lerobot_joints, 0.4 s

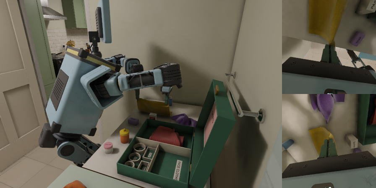R joints 139 51 -116 108 -79 77 109, 489 -267 934, 0 1 -100, -83 -56 0, 4. L joints 123 0 -92 101 -85 87 46, 367 -88 937, 0 0 -100, -82 -58 0, 4. Torso joints 397. Base. Camera -236 -1012 1389, 53 77 -36, 82 -57 0
{"right_j1.pos": 139.3, "right_j2.pos": 50.7, "right_j3.pos": -115.9, "right_j4.pos": 108.1, "right_j5.pos": -79.0, "right_j6.pos": 77.3, "right_j7.pos": 108.8, "right_grip.pos": 4, "left_j1.pos": 123.2, "left_j2.pos": -0.4, "left_j3.pos": -92.1, "left_j4.pos": 100.9, "left_j5.pos": -85.0, "left_j6.pos": 86.6, "left_j7.pos": 46.4, "left_grip.pos": 3, "t1.pos": 397.0, "forward.pos": 0.0, "left.pos": 0.0, "turn_left.pos": 0.0}

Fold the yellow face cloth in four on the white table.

{"right_j1.pos": 138.9, "right_j2.pos": 51.9, "right_j3.pos": -116.4, "right_j4.pos": 109.4, "right_j5.pos": -80.0, "right_j6.pos": 76.8, "right_j7.pos": 109.1, "right_grip.pos": 5, "left_j1.pos": 122.6, "left_j2.pos": -1.3, "left_j3.pos": -92.7, "left_j4.pos": 101.3, "left_j5.pos": -85.7, "left_j6.pos": 86.1, "left_j7.pos": 47.5, "left_grip.pos": 5, "t1.pos": 397.0, "forward.pos": 0.0, "left.pos": 0.0, "turn_left.pos": 0.0}
